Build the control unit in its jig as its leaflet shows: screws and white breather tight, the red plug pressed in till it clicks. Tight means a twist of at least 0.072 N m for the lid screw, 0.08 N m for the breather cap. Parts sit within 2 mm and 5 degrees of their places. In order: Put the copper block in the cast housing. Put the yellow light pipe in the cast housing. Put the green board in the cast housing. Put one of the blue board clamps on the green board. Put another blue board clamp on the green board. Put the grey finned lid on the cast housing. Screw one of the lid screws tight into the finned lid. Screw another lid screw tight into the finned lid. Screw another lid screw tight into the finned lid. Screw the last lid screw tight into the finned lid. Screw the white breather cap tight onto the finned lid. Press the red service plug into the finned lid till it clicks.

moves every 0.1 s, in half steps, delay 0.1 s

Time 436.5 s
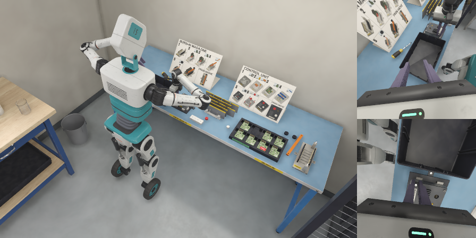C548 R512864625501600500541500591012e555807565 L449815672557582499499500400048e343791685

R499500494498390500500
R501498492498392500500
R503498494500392500500
R503500494500390502500
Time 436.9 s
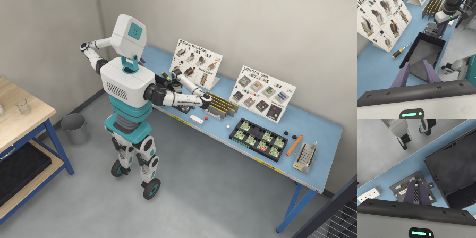C548 R512863623501600500460500592012e556804564 L449815672558582499499500400048e343791685

R505500495498390500500
R507500497498392500500
R507500497500392500500
R509500497500392500500
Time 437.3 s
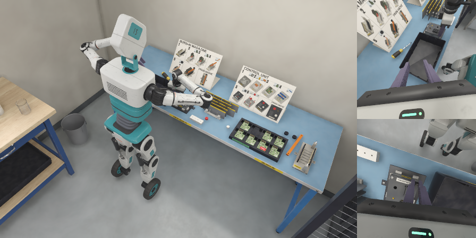C548 R513863622500600500402500522012e558801562 L449815672558582499499500400048e343791685

R506500499500416500500
R502500500500460500500
hold
hold
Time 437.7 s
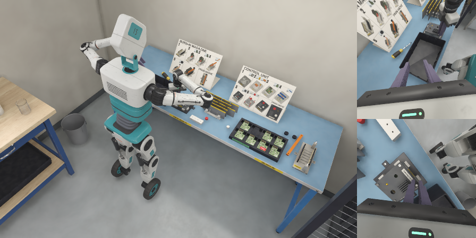C548 R514863622500600500401500484012e558800562 L449815672557582499499500400048e343791685

R500500500500500500488
hold
hold
hold
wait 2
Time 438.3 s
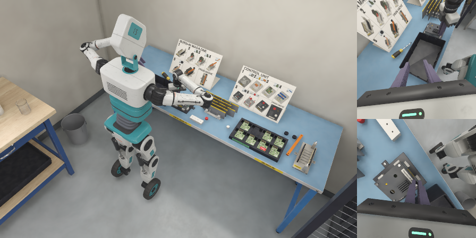C548 R513863622500600500401500483007e558800562 L449815672558582499499500400048e343791685

R502500500500508498500
R500500502500546498500
R498500502500588500500
R497500504500608500500
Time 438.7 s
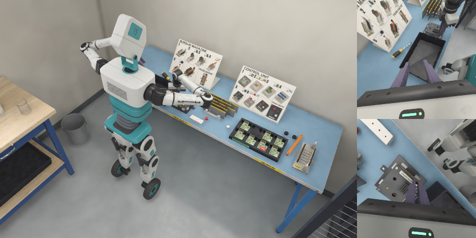C548 R513863622500600500400500507007e558800562 L449815672558582499499500400048e343791685

R497500506500612500500
R497500506500610498500
R499500508500610498500
R501500508502612498500
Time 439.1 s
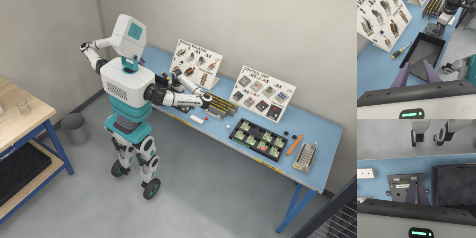C548 R511863623500600499438501579007e557803564 L449815672557582499499500400048e343791685

R501500508502612498500e497506506
R503500509502610498500
R505500509502610498500
R507500509502610498500
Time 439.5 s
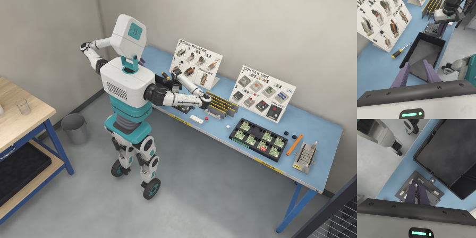C548 R511863625500600500527500596007e556806565 L449815672557582499499500400048e343791685

R507500507500604500514
R507500505500566500505
hold
hold
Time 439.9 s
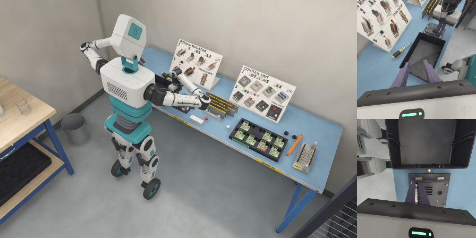C548 R512863625499600499569501572009e555808565 L449815672558582499499500400048e343791685

R500502500500492498500
R498502498500454498500
R497500495500414500500
R499500494500394500500
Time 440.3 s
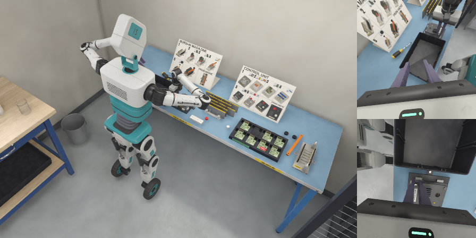C548 R512863625501600500550500586012e555808566 L449815672558582499499500400048e343791685

R499500492500390500500
R499500492500392500500
R501500492500392500500
R503500494498390500500
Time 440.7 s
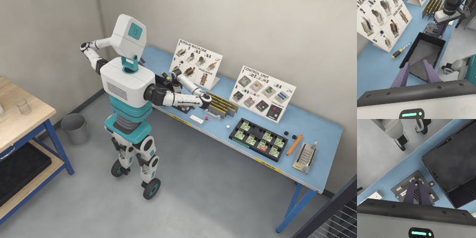C548 R512864623501600500470500595012e556805564 L449815672558582499499500400048e343791685

R505500495498390500500
R505500497498392502500
R507500497500392500500
R507500497500390500500
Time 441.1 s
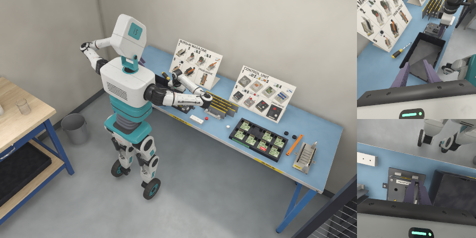C548 R513864623500600500409500542012e557802563 L449815672557582499499500400048e343791685

R506500499498398500488
R504500501500438500500
R502500500500478500500
hold
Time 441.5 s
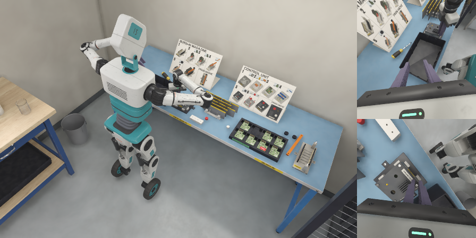C548 R514864622500600500401500484012e558800562 L449815672557582499499500400048e343791685

hold
hold
R504498503500510498500
R500500502500548498500
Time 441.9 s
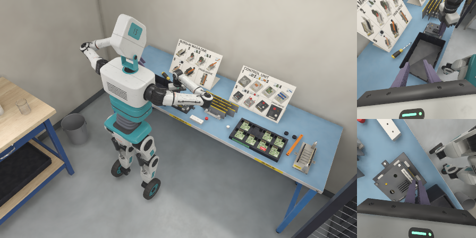C548 R513864622500600499401500484008e558800562 L449815672558582499499500400048e343791685

R498500502502590498500
R497500504502608498500
R497500506500612500500
R499500506500612500500
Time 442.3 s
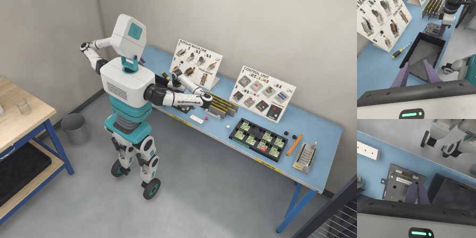C548 R512864622500600500411500546008e557802563 L449815672558582499499500400048e343791685

R499500506502612498500
R501500508502612498500e497506506
R501500508500612500500
R501500508500612500500
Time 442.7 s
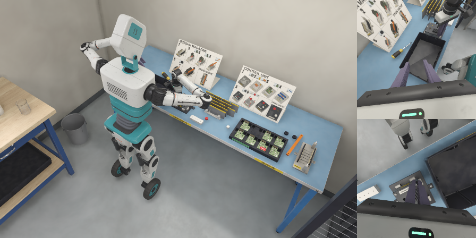C548 R512863624500600500476500597007e557804564 L449815672558582499499500400048e343791685

R501502508502610500500
R503502509502610498500
R503502509502602498500
R503502507502564500500
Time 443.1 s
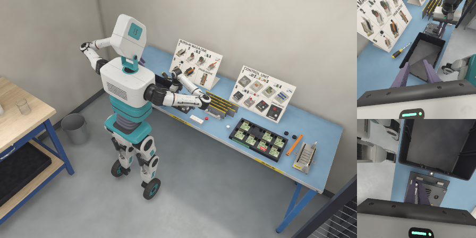C548 R512863625501600499555500583007e555807565 L449815672558582499499500400048e343791685

hold
hold
hold
R503502505500500498514
R503502505500500498505
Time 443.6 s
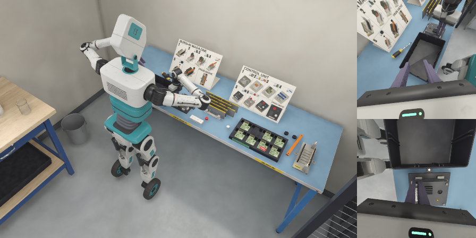C548 R512863625500600499570501572007e555808565 L449815672558582499499500400048e343791685

hold
R504502503
hold
hold
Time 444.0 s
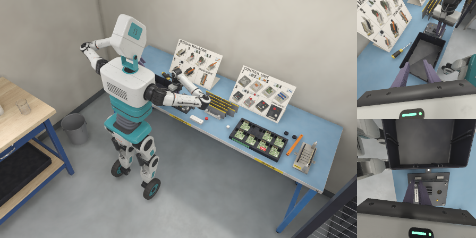C548 R512864626501600499570500571012e555808566 L449815672557582499499500400048e343791685

hold
hold
R502480498
R509460495
R536444480e522448469
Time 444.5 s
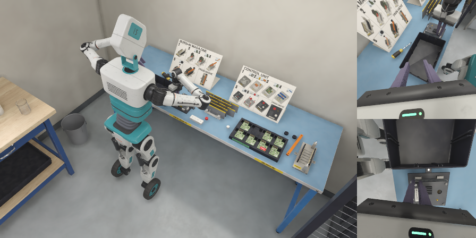C548 R512862625500600499570500572012e555808566 L449815672557582499499500400048e343791685

R565438463e527436436
R584452450
R593470443500500502533
R597482442
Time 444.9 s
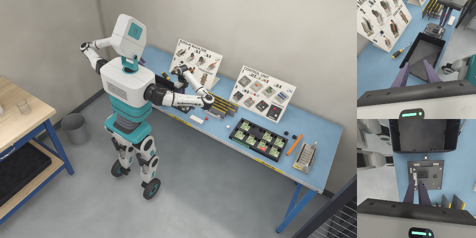C548 R525850618501600500570500572012e559797553 L449815672558582499499500400048e343791685

R599488442
R599492442
R599496442498504498500
R602498440498510498500
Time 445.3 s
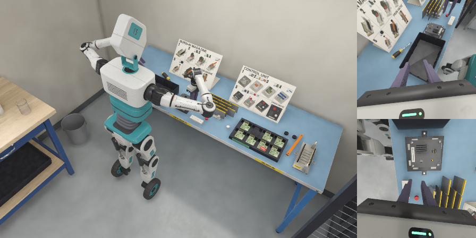C548 R549847604500600500570500571045e557790528 L449815672558582499499500400048e343791685

R602498440500514498500
R599502442500514500500
R599504442498516500500
R599506442498516498500
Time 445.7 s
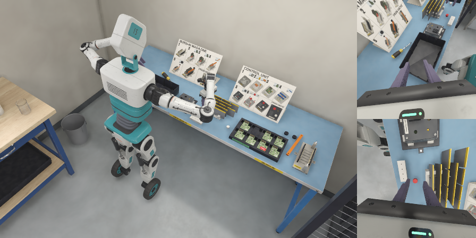C548 R569847592499600500576500565045e554787519 L449815672558582499499500400048e343791685

R599510442500516498500
R599516442500516498500
R599524444500516498500
R592538447498516498500
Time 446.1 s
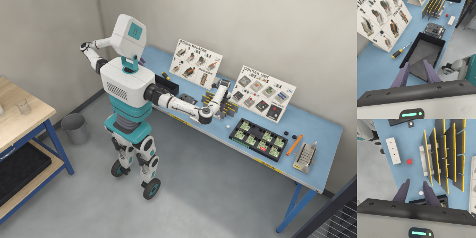C548 R591849579499600500584500555045e552786515 L449815672558582499499500400048e343791685

R583552452498514498500
R559558466498512498500
R533554483500510498500
R513534494
